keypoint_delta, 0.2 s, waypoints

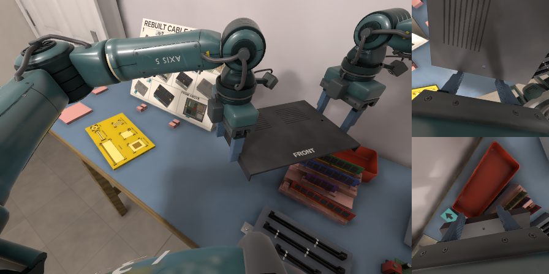R 321 304 382, 2 100 0, 29 -1 -96, 70. L 47 304 297, -3 100 -1, 29 0 -96, 70. Base. Camera 439, 0 69 72, 100 0 0

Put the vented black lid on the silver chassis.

R492498497494500495495501505 L505497501505499505506499496 B498478439
